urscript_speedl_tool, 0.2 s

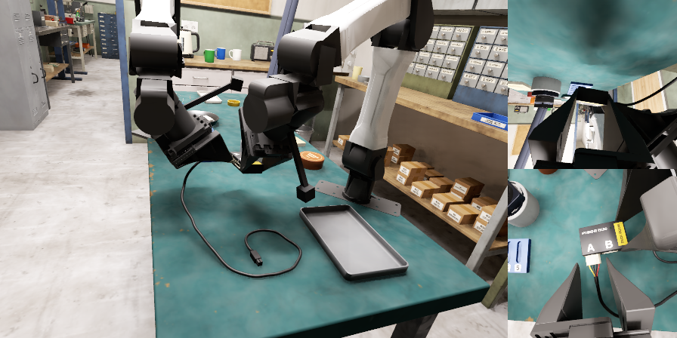R -36 242 582, 49 83 25, 47 -2 -88, 42. L 28 254 551, -40 70 59, -88 -12 -46, 44. Camera 346, 5 42 90, 99 -11 0

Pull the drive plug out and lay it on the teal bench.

speedl(in_tool([-0.006, -0.003, 0.038, 0.01, 0.01, 0.02]), a=5) # right
rq_move(112) # right
speedl(in_tool([0.000, 0.000, 0.000, 0.00, 0.00, 0.00]), a=5) # left
rq_move(139) # left
